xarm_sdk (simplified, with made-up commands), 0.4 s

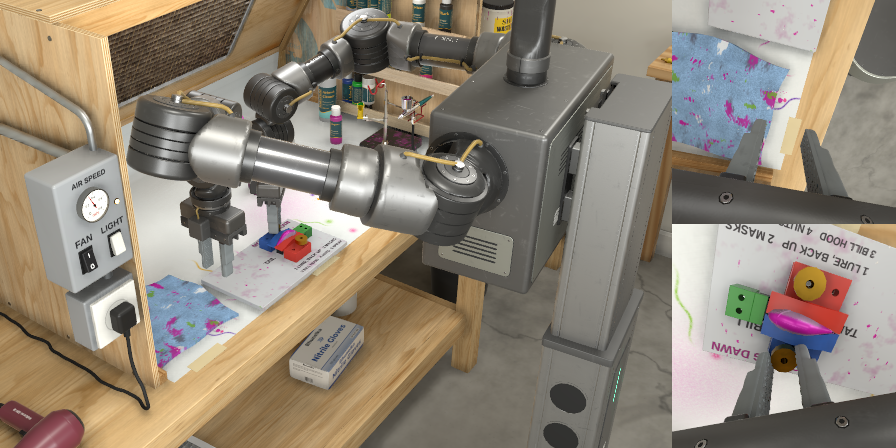R 556 -37 58, 0 0 -100, -41 91 0, 23. L 492 240 145, 0 0 -100, -99 10 0, 35. Base. Camera -316 1232 1025, 42 -73 -53, -87 -49 -1
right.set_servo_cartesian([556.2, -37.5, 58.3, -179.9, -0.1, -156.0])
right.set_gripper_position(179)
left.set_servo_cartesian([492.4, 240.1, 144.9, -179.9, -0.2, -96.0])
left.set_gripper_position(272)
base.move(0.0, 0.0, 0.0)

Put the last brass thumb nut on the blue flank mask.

right.set_servo_cartesian([556.6, -37.6, 57.2, -179.9, -0.1, -155.9])
right.set_gripper_position(294)
left.set_servo_cartesian([492.7, 240.1, 144.6, -179.9, -0.2, -96.0])
